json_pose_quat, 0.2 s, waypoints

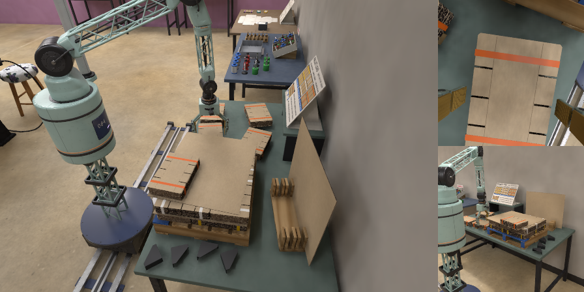R 631 314 62, -1 0 -100, -98 -22 1, 175. Base. Camera 939 -1007 1055, -15 76 -63, 99 17 -3
{"arm": {"position": [0.631, 0.314, 0.062], "rotation": [0.003, 0.781, -0.625, -0.001], "gripper": 0.175}, "base": [0.000, 0.000, 0.000]}

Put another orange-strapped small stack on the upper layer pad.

{"arm": {"position": [0.631, 0.314, 0.054], "rotation": [0.000, 0.781, -0.625, 0.000]}}
